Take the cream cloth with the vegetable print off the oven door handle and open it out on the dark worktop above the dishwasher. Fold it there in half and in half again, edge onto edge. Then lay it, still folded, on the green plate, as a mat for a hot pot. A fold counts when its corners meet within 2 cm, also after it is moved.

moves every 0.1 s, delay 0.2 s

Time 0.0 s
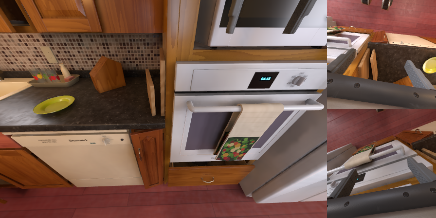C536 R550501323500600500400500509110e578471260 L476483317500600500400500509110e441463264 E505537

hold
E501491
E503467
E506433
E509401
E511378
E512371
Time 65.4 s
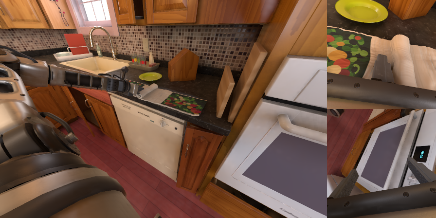C536 R646523208473571565481429568110e605526153 L466574405547547575584500447000e402516312 E539536

L498498500
L497493500
L494486501
L490481502500500500510
L482479505500500500508
L475480509500500500516
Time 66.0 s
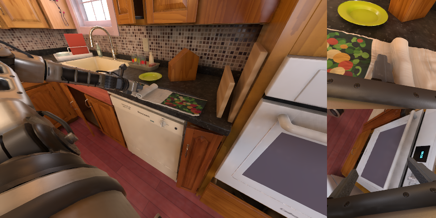C536 R646523208473571565481429568110e605526153 L464569405547547575584500446000e402511310 E539536

L466485514
L460489518500500500510
L457491520e503497502
L455492521501500499510e504500505
L455492521e505504508
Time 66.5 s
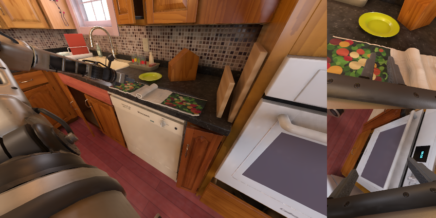C536 R646523208473571565481429568110e605526153 L445561413547547574584500446026e404504308 E539536

L456493520501500500507e504509510
L461493518
L467494516500500500503
L476496512
L484498508
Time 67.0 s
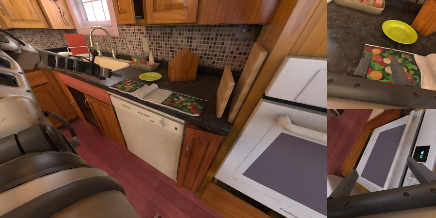C536 R646523208473571565481429568110e605526153 L423557423548546575584500446046e406509314 E539536

L492498504
hold
hold
hold
L501503505500499499500
L503506509499498499500
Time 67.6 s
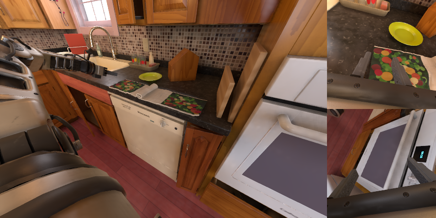C536 R646523208473571565481429568110e605526153 L419557425548546575584500446046e407512316 E539536

L505512514498497498500
L506516518499497497500
L504521517499496498500
L503522514499497498500
L503520509499498498500
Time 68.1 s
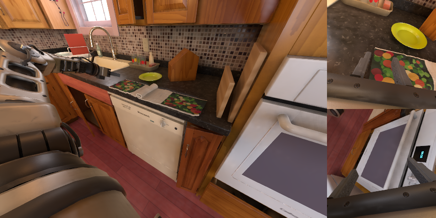C536 R646523208473571565481429568110e605526153 L421562432547546576586496450046e412519322 E539536

L502520505
L501515502
L500510500
L500505499
hold
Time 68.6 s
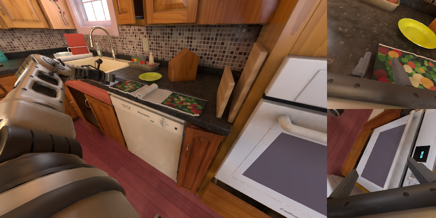C536 R646523208473571565481429568110e605526153 L422572435545546576587494452046e416526326 E539536

L500501500
hold
hold
hold
L500501500
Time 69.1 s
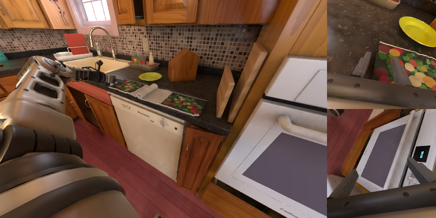C536 R646523208473571565481429568110e605526153 L422573435545546576587494452046e416526326 E539536

L500504500
L500506500
L500506500
L500505500
L500506500
L500509500
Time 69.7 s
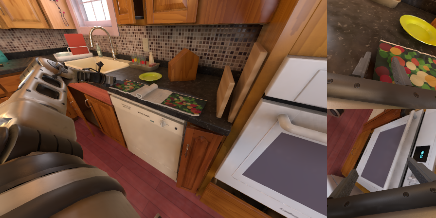C536 R646523208473571565481429568110e605526154 L422575435545545577587494452046e416527327 E539536

L500501500
hold
hold
hold
hold
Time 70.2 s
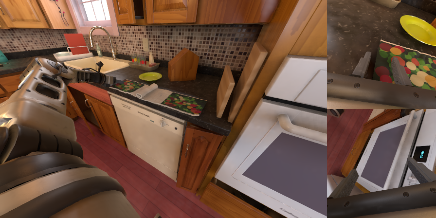C536 R646523208473571565481429568110e605526153 L422575435545545577587494452046e416527327 E539536

hold
L501501499500500500491
L503501498500500500482
L504501498
L503502498499500501490
L503501498
